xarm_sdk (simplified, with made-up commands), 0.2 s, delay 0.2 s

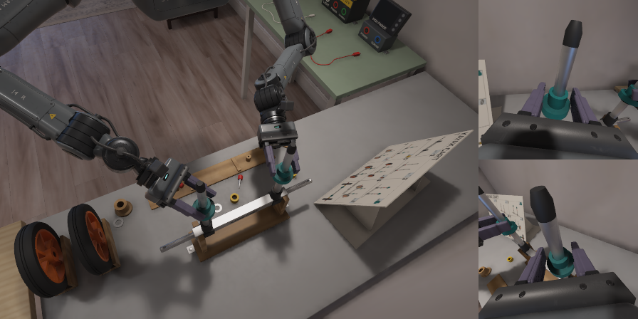R 616 -216 288, 67 58 -46, 65 -76 0, 50. L 621 2 285, 93 -33 -17, -33 -94 0, 50. Base. Camera 866 -291 885, -45 29 -84, 48 88 4
right.set_servo_cartesian([615.7, -216.0, 287.7, 179.9, -62.6, 40.8])
right.set_gripper_position(452)
left.set_servo_cartesian([621.1, 1.6, 285.3, 179.2, -80.4, -18.7])
left.set_gripper_position(448)
base.move(0.0, 0.0, 0.0)

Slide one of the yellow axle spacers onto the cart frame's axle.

right.set_servo_cartesian([600.0, -230.3, 299.0, 179.9, -62.6, 40.8])
left.set_servo_cartesian([598.1, 10.4, 289.7, 179.4, -80.4, -18.9])
